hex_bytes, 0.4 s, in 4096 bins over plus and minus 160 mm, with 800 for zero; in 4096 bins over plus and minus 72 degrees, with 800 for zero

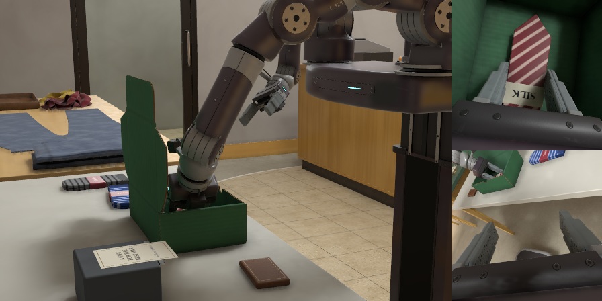R 85 237 1656, -48 46 -75, -65 38 65, 94. L -92 380 1165, -22 80 56, 93 0 37, 55. Base. Camera 1204, 0 20 98, 100 1 0

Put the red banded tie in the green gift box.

8008008008008008000007F880780B800800800847800800800
